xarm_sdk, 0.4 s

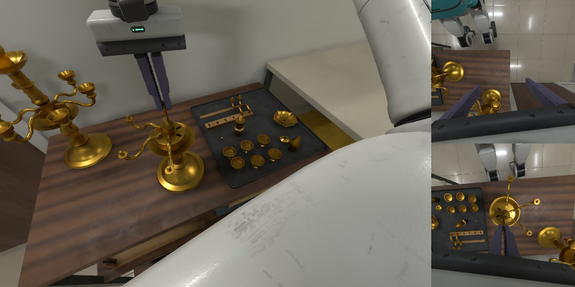R 453 -104 234, 1 -1 -100, 36 93 0, 7. L 450 260 324, 0 0 -100, 0 100 0, 128. Base. Head -32 52. Camera 134 -40 476, 53 -33 -78, -53 -85 0
right.set_servo_cartesian([453.0, -104.4, 234.3, -179.8, 0.7, 158.9])
right.set_gripper_position(46)
left.set_servo_cartesian([449.7, 260.0, 323.8, -180.0, 0.0, -179.9])
left.set_gripper_position(850)
base.move(0.0, 0.0, 0.0)
head.move(-32.0, 51.6)

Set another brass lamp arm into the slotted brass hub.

right.set_servo_cartesian([453.9, -104.9, 217.6, -180.7, 0.9, 158.8])
right.set_gripper_position(0)
left.set_servo_cartesian([449.8, 260.2, 323.6, -180.0, 0.0, -179.9])
head.move(-31.9, 51.6)
